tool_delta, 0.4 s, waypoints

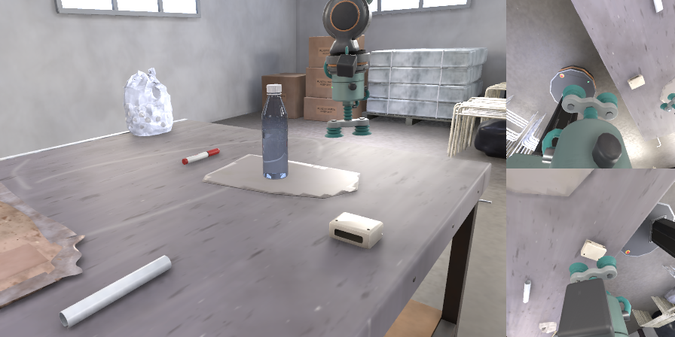R 159 156 649, 4 100 -1, 100 -4 1, 40. L 126 -36 304, 0 100 0, -9 0 100, 40. Camera 317, -1 31 95, 100 3 0

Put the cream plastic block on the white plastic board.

R428523559504500500500 L500500500
